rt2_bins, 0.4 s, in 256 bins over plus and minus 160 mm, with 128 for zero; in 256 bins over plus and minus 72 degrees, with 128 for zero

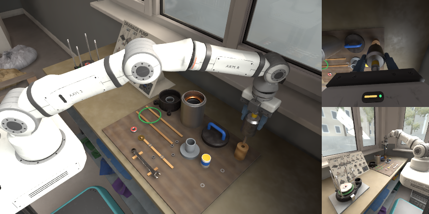R 652 -448 220, 1 0 -100, 1 -100 0, 54. Base. Camera 45 -650 809, 49 55 -68, 74 -67 -1

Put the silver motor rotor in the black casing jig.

0 108 191 161 128 128 128 153 128 128 128
